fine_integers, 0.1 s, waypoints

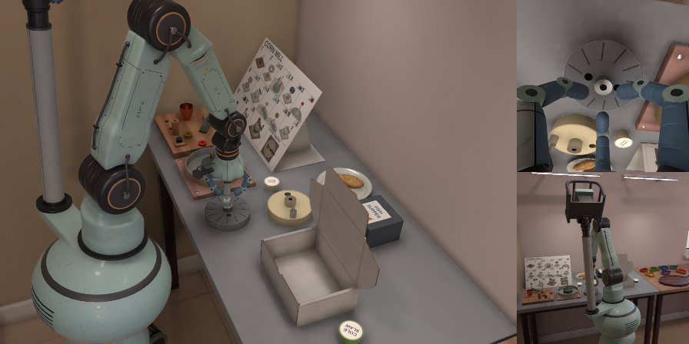R 303 -21 70, 0 0 -100, 66 75 0, 40, tips 0 -28 132, 24 14 132, -25 14 132. Base. Camera -474 -962 1082, 55 58 -60, 74 -67 3
30291,-2105,6982,11167,29347,-39,3962,0,-2767,13246,2371,1363,13243,-2475,1395,13240,0,0,0

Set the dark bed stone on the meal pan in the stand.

30282,-2108,4807,11173,29346,-40,3927,0,-2768,13244,2346,1383,13190,-2508,1376,13234,-21,32,0
